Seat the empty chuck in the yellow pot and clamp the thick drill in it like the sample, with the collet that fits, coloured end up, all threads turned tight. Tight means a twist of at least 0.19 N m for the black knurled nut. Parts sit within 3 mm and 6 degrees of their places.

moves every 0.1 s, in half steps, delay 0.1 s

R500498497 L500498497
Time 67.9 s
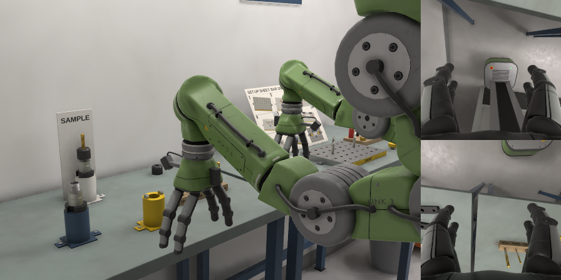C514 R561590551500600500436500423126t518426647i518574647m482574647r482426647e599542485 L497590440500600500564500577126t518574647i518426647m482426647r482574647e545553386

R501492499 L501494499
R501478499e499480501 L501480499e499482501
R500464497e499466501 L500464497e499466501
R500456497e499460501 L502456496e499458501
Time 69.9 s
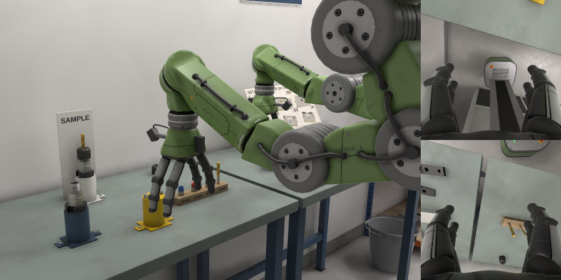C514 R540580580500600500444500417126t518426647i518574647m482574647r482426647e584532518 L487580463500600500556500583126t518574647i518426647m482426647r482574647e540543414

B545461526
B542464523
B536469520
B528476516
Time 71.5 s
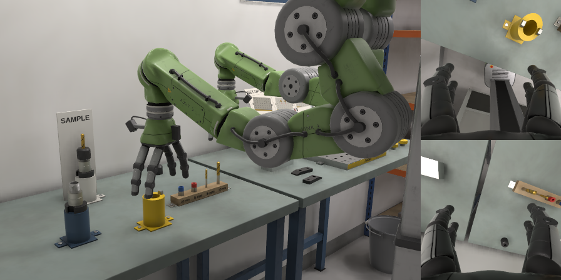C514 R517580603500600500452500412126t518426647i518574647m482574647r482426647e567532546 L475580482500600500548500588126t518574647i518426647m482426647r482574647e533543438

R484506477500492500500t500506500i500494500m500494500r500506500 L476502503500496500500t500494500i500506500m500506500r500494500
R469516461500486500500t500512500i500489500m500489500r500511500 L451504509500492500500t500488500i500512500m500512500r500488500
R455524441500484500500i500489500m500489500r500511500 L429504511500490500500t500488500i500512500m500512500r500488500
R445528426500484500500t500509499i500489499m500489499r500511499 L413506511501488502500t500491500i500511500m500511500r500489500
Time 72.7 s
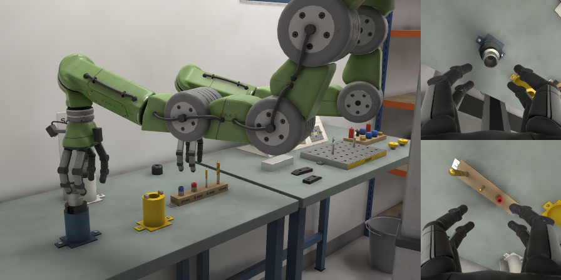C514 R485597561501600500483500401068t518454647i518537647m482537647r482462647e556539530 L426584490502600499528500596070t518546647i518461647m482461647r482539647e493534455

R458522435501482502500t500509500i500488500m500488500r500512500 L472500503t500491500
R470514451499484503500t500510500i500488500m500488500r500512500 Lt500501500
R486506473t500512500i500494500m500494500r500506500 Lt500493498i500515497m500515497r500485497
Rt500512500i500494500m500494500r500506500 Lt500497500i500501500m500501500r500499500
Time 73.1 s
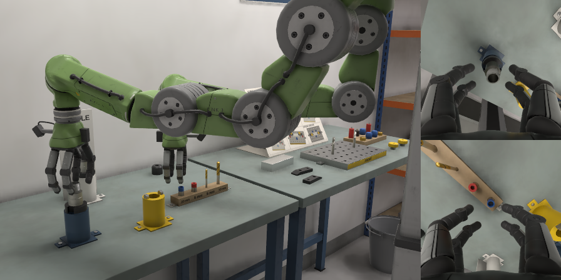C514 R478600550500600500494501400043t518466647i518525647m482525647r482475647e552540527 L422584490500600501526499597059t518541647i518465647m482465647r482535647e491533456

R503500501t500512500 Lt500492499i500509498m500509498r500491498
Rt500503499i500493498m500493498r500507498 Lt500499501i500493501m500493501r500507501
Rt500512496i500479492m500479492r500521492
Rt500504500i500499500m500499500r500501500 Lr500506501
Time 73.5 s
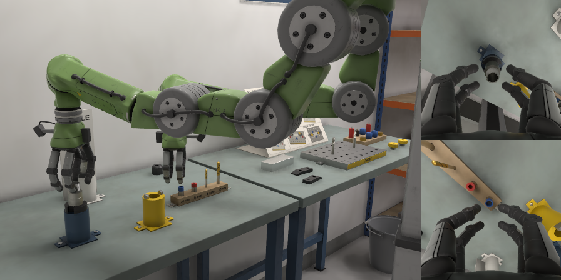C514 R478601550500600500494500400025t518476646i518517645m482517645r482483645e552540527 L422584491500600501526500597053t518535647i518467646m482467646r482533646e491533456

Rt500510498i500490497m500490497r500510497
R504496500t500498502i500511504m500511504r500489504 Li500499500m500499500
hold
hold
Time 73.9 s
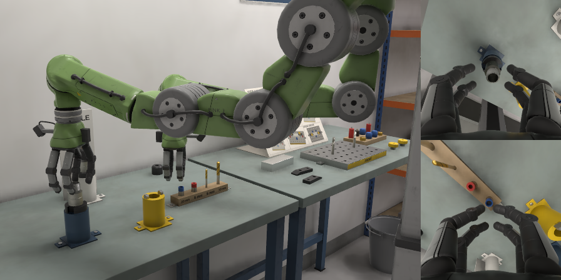C514 R478600550500600500494500400023t518480646i518519646m482519646r482481646e552540527 L422584491500600501526500597056t518536647i518464647m482464647r482535647e491533456

hold
hold
R501518502 L504518502500498500500
R502534503 L503536505
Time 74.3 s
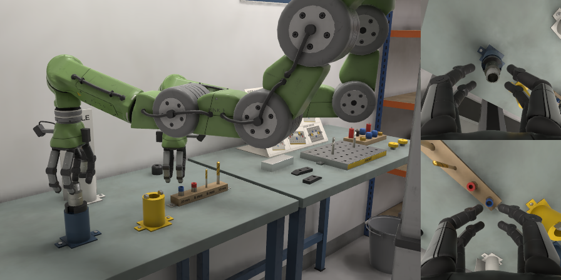C514 R478602550500600500494500400026t518479646i518521647m482521647r482479647e552541527 L422586491500600501525500597056t518536647i518464647m482464647r482535647e491534456

R502538503 L502542503
R501534502 L503540501500498500500
R503520501 L504538500
L503534498
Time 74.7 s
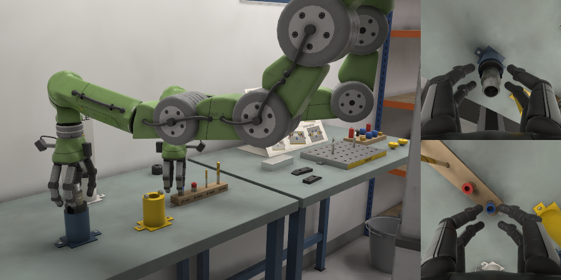C514 R477609551500600500494500400026t518479646i518521647m482521647r482479647e552544528 L422595491500600500524500597056t518536647i518464647m482464647r482535647e491538456

L503520498
hold
hold
R502500499t500502500i500497500m500497500r500503500 Lt500497500i500503500m500503500r500497500
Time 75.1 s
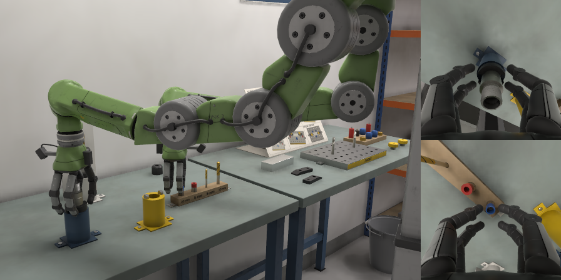C514 R478609551500600500494500400026t518479646i518521647m482521647r482479647e552544528 L422598491500600500524500597056t518536647i518464647m482464647r482535647e491540456

Rt500505500i500495500m500495500r500505500 Lt500494500i500505500m500505500r500495500
Ri500495500m500495500
Rt500505500i500495500m500495500r500505500 Lt500494500i500505500m500505500r500495500
Rt500505498i500492497m500492497r500508497 Lt500494500i500505500m500505500r500495500
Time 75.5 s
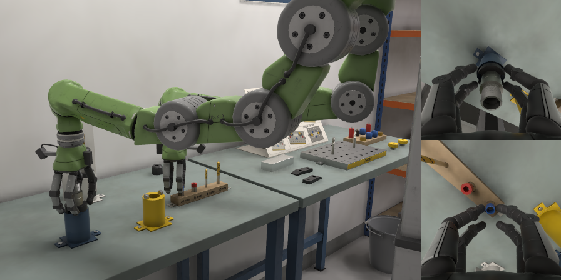C514 R478609551500600500494500400016t518484646i518516647m482516647r482484647e552544527 L422598491500600500524500597046t518530647i518469647m482469647r482531647e491540456

Rt500502500i500498500m500498500r500502500 Lt500494500i500505500m500505500r500495500
Rt500504499i500493498m500494498r500506498 Lt500499500i500505500m500505500r500495500
Rt500510496i500486494m500489495r500511495 Li500505500m500505500r500495500
Rt500513494i500481491m500483492r500517492 Lt500497499i500502500m500501500r500498500
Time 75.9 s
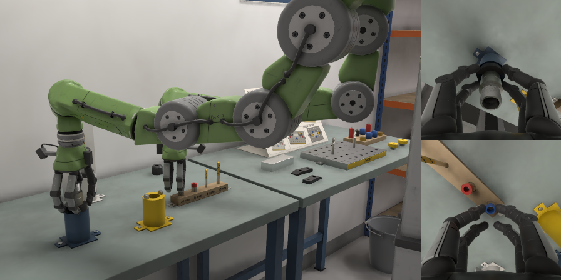C514 R478609551500600500494500400012t518486646i518514646m482507643r482493643e552544527 L422598491500600500524500597039t518528647i518473647m482473647r482527647e491540456

Rt500510496i500486494m500491496r500509496 Lt500487496i500513496m500513496r500487496
Rt500508497i500488496m500495499r500504499 Lt500479493i500525491m500525491r500474490
Ri500489496m500497499r500503499 Lt500474490i500533486m500533486r500467485
R502494499t500507498i500491497m500498500r500502500 L502492499r500468487
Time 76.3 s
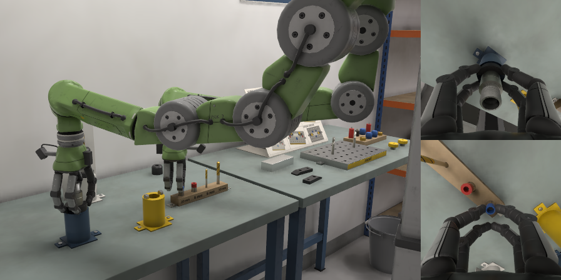C514 R478609551500600500494500400012t518486646i518514646m482506643r482493643e552544527 L422598491500600500524500597034t519524646i518475646m482475646r482524646e491540456

R502474499t500505498i500492497m500499500r500501500 L502472499500506500500t500477491r500469487
R503450498t500504499i500494498m500502501r500499501 L502444499500512500500t499477491
R504426500t500503499i500496499m500503501r500498501 L503416501501516502500
R503412501t500503499i500497499m500504501r500497501 L504398500501516502500
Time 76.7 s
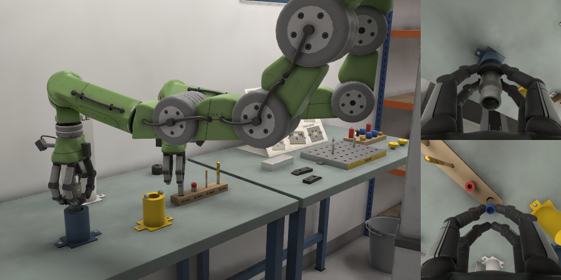C514 R477600551500600500494500400013t518485647i518514646m482508644r482492644e552540527 L422588491500600501531500595033t519524646i518475646m482475646r482524646e491535456

R498406504t500502499i500498499r500496501 L508390502500516500500
R497410507i500498499m500503501 L515398505499516498500
R495426508r500497501 L540428520499516498500
R496444505i500497499r500499500 L569456535500516500500
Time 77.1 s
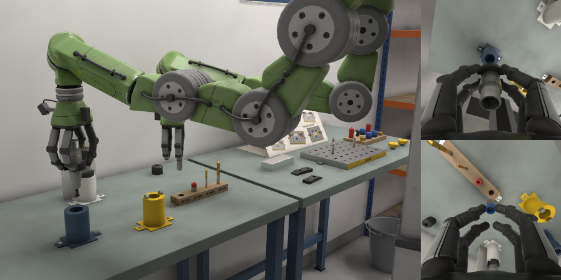C514 R476581552499600500494500400014t518485646i518515646m482511645r482489645e550530528 L426569493500600501543499590033t519524646i518475646m482475646r482524646e493525457

R499468503t500504498i500494498m500498499r500502499 L587480543498516501500
Ri500493498m500496499r500504499 L594490546498516501500
Rt500505499i500492498r500504499 L594496546499516498500
Rt500506498i500490496m500495498r500505498 L593498544501516497500
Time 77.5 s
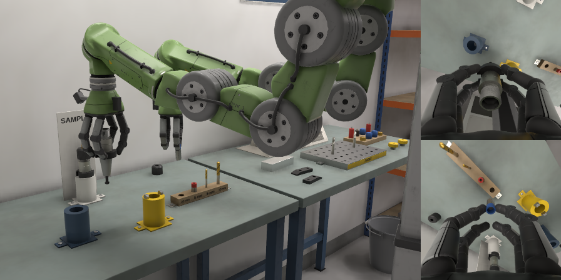C514 R476577552500600500494500400013t518486646i518514647m482508644r482492644e549528529 L447567504499600500555500584033t519524646i518475646m482475646r482524646e505527458

Ri500491497 L591498545501516497500
Rt500505498i500493498m500499500r500501500 L587504543499516498500
Rt500504499i500495499m500501501r500498501 L574528537499516498500e535514504
Rt500503499i500496498m500503501r500497501 L556556527500516500500e531528497
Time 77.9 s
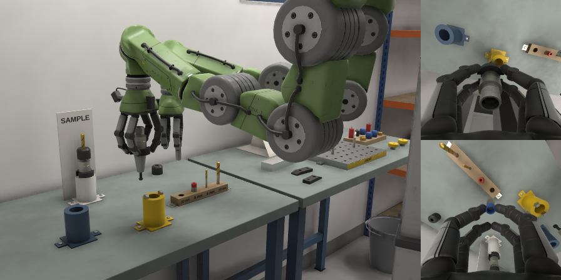C514 R476577552500600500494500400013t518486646i518514647m482508644r482492644e549528529 L463570512499600500563500577033t519524646i518475646m482475646r482524646e516529459

Rt500502499i500496498m500503501r500497501 L531578512502516499500
Rt500502499i500497499m500503501r500497501 L511586503502516499500
Rm500503501 L501576497500514500500
Ri500498500r500498501 L501556497500514500500
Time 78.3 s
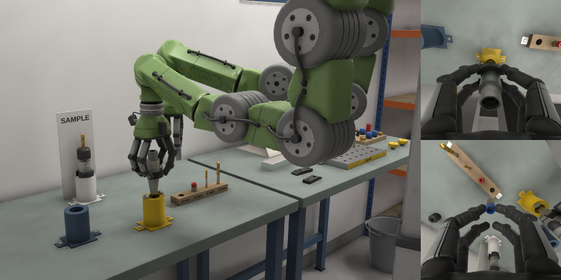C514 R475577552500600500494500400014t518485646i518515647m482511646r482489645e548528529 L466590514500600499573500569033t519524646i518475646m482475646r482524646e519539458

L503528498
Ri500497499 L503504498
Rt500502500
hold
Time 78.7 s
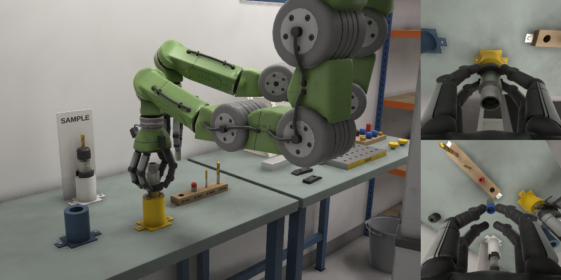C514 R476577552500600500494500400014t518486646i518515647m482512646r482488646e549528529 L466592514500600500574500567033t519524646i518475646m482475646r482524646e519541458

Rt500501500 L502496499502502499500
Rr500499500 L499502498502504499500
Ri500498499 L499510498500506500500
L502512499
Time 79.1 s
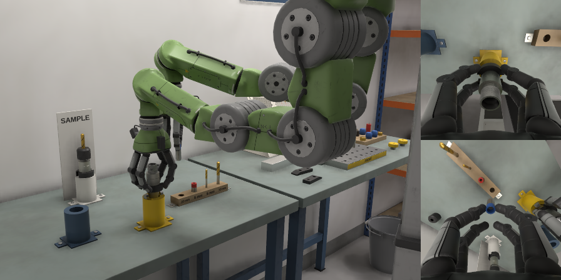C514 R476577552500600500494500400014t518485647i518515647m482512646r482488646e548528529 L466594514500600500576500565033t519524646i518475646m482475646r482524646e519542458

L503510498
Rm500501500 L503510498501502502500
L503510498
L502504499
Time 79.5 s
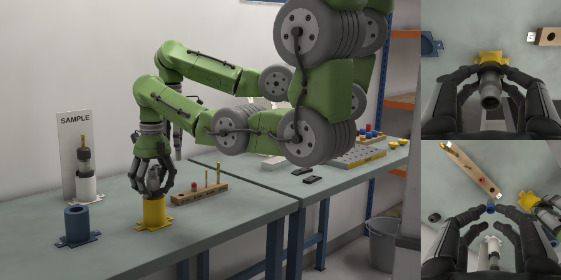C514 R476577552500600500494500400014t518485647i518515647m482512646r482487646e549528529 L466597513500600500577500564033t519524646i518475646m482475646r482524646e519544457

hold
hold
L502498499500498500500t499483494i501525491m501524491r501477492
L502498499500496500500t500494498i500509498m500509498r500492498
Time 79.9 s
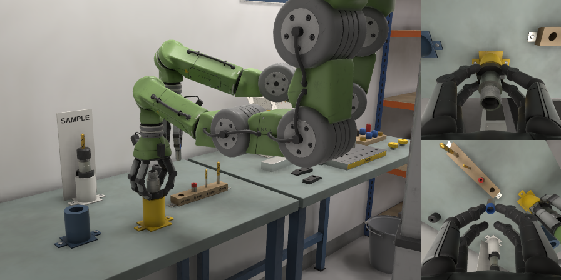C514 R476577552500600500494500400014t518485647i518515647m482513646r482487646e549528529 L466598514500600500577500564034t519524646i518475646m482475646r482524646e519544457

L502496499500496500500t500501500i500499500m500499500r500501500
L503492498500494500500t500501500i500499500m500499500r500501500
L503470498500488500500t500501500i500498500m500498500r500501500
L502444499500484500500t500502500i500498500r500501500
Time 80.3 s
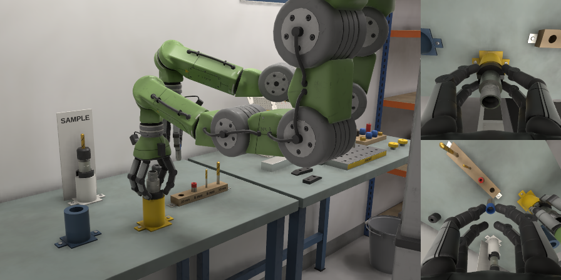C514 R476577552500600500494500400014t518485647i518515647m482513646r482487646e548528529 L466595514500600500573500569038t519526647i518472647m482472646r482526646e519543457

L502420499500482500500t500506500i500495500m500495500r500505500
R501496494 L500408493500480500500t500510500i500491500m500491500r500510500
R494492475 L492418472499480498500
R485486453 L479440447497480499500
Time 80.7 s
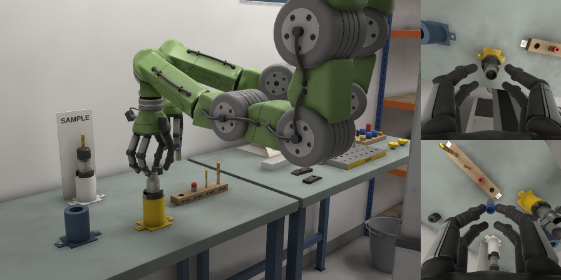C514 R475577550500600500494500400014t518485647i518515647m482513646r482487646e548528528 L465577511500600501562499579054t519535647i518465647m482466646r482534646e518534457

R477480432 L467470424497480499500r500503500
R472474416 L460494407499480498500t499501500
R471474410 L459506403499482498500
R471474410 L459506406498482501500
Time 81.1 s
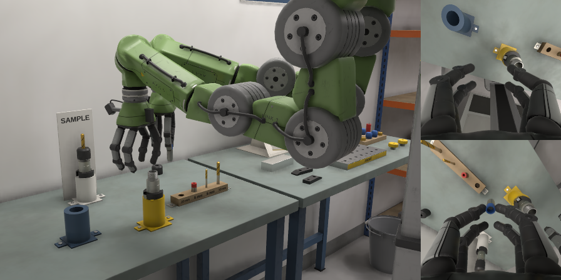C514 R468571531500600501494501400014t518485647i518515647m482513646r482487646e544523522 L455574490500600501548499588058t518536647i518463646m482464646r482536646e517532449

R470474413 L460504407498480501500
R473476418 L462504411497480499500
R479492435 L468504426497480499500
R488508458 L477502444500482500500
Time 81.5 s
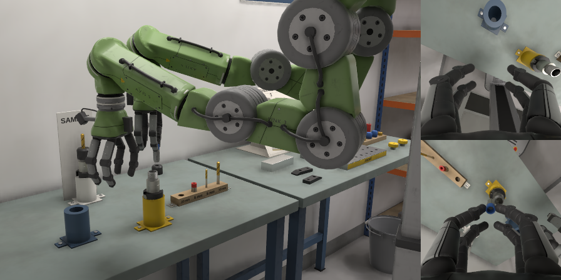C514 R462569515500600501494501400014t518485647i518515647m482513646r482487646e539518515 L447575472500600501534499594058t518537647i518463646m482464646r482536646e516533442

R496508482 L489500471498490501500
L500498493
L506498501498500501500
hold
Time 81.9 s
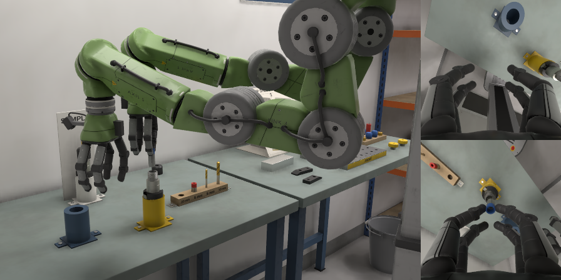C514 R461569513500600500494500400014t518485647i518515647m482513646r482487646e538519514 L446575470500600500531500595058t518537647i518463646m482464646r482536646e515533441

hold
hold
R503508501
R504518502
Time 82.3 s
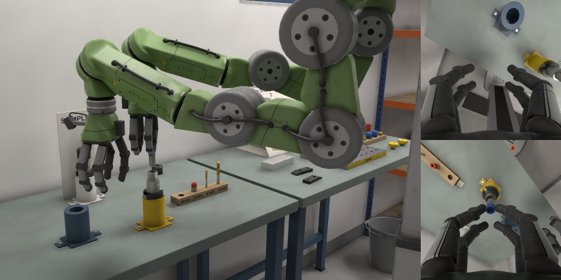C514 R462571514500600500494500400014t518485647i518515647m482513646r482487646e538519514 L446575470500600500531500595058t518537647i518463646m482464646r482536646e515533441

R504520502e497524502 Le497498502
R504518502e496528500 Le498496501
R503522501e496530500 Le498496501
R503528501e496532500 Le498496501
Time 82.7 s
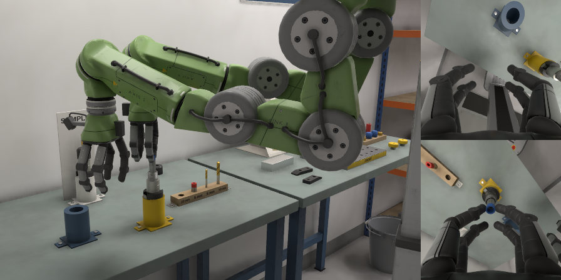C514 R461576514500600500494500400014t518485647i518515647m482513646r482487646e538525514 L446575470500600500531500595058t518537647i518463646m482464646r482536646e515532441

R504534500
R504534500
R503522501
hold
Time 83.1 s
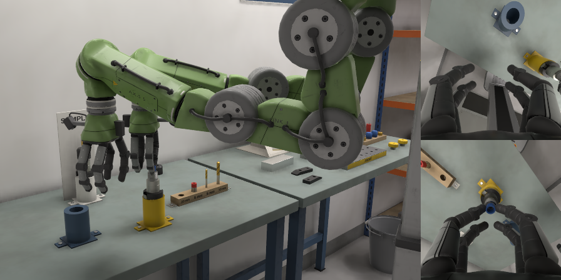C514 R462582514500600500494500400014t518485647i518515647m482513646r482487646e538530514 L446575470500600500531500595058t518537647i518463646m482464646r482536646e515532441

hold
Rt500502499
hold
Rt500501500i500499500
R503500501500504500500t500499500i500501500
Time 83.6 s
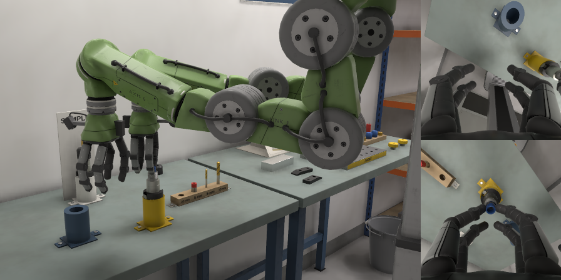C514 R462582514500600500494500400014t518485647i518515647m482513646r482487646e538530514 L446575470500600500531500595058t518537647i518463646m482464646r482536646e515532441

Rt500498500m500502500r500498500
R504496502500504500500t500497500i500502500m500503500r500497500
R506476506500508500500t500497500i500503500m500504500r500496500
R510456513501512502500t500495500i500505500m500505500r500494500
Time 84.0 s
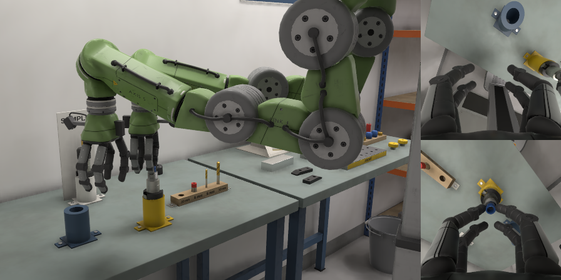C514 R462580514500600500490500401019t518483647i518517647m482515646r482485646e538528514 L446575470500600500531500595058t518537647i518463646m482464646r482536646e515532441

R528462534501512502500m500505501 L503498501
R547480561500512500500m500504501r500496501
R556498576499512498500
R558510579499512498500m500502500
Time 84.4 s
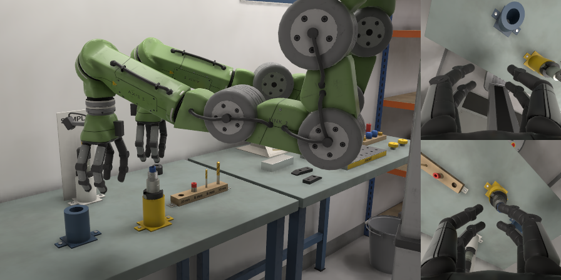C514 R470575526499600500480500402026t518479647i518521647m482520647r482480646e546528519 L446575470500600500531500595058t518537647i518463646m482464646r482536646e515532441

R558518579500512500500r500499500
R558518579500512500500
R557516578501510497500e532530525 Le498498501
R556516576501510497500e526534524
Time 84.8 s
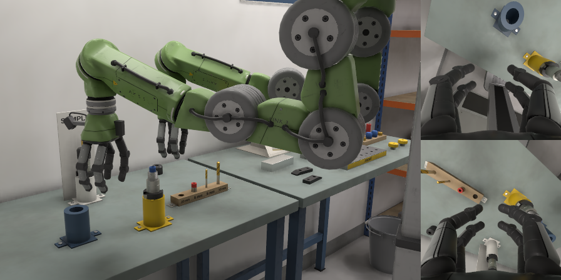C514 R481578541499600500473500404027t518479647i518521647m482521646r482479647e556533524 L446575470500600500531500595058t518537647i518463646m482464646r482536646e515532441

R556518576502512499500
R556518576502512499500
R557516578502512499500
R557516578500512500500
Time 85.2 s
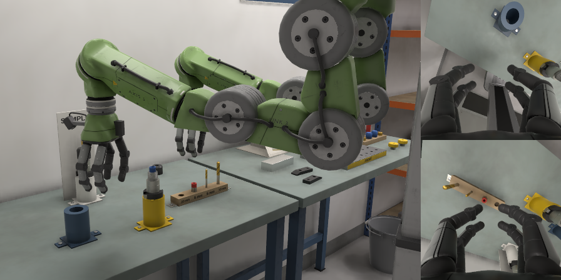C514 R493582558500600500464500407027t518479647i518521647m482521646r482479647e563538529 L446575470500600500531500595058t518537647i518463646m482464646r482536646e515532441

R558516575500512500500
R555516570502512499500
R540522553502510499500
R525528534502510499500
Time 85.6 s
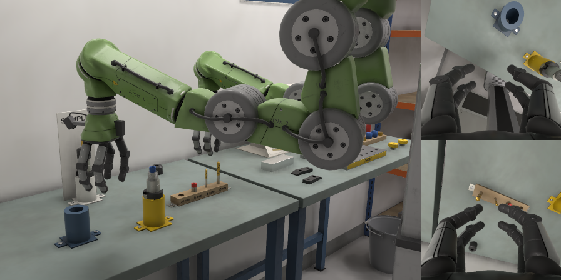C514 R504586574499600500456500410027t518479647i518521647m482521646r482479647e568541533 L446575470500600500531500595058t518537647i518463646m482464646r482536646e515532441

R514518515
hold
hold
hold
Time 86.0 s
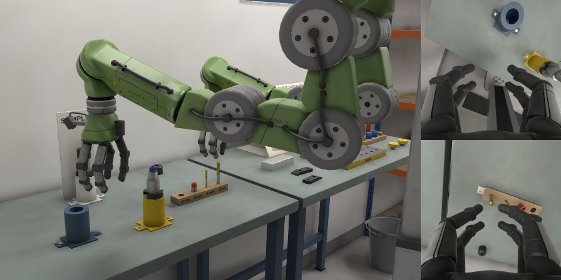C514 R506590578500600500453500412027t518479647i518521647m482521646r482479647e568542533 L446575470500600500531500595058t518537647i518463646m482464646r482536646e515532441

hold
R502520499t500503500i500497500m500498500r500502500
R499538498t500506499i500492498m500493498r500508498
R499540498t500502500i500498500m500498500r500502500
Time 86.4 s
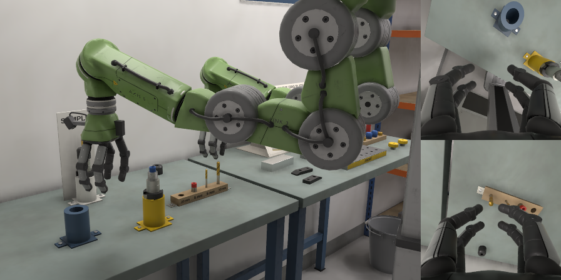C514 R507593577500600500453500412024t518480647i518520647m482520646r482480647e568544533 L446575470500600500531500595058t518537647i518463646m482464646r482536646e515532441

R502536499t500506498i500491497m500491497r500509497
R503522498500502500500t500499500i500502501m500502501r500498501
Rm500502501
R502498499t500497501
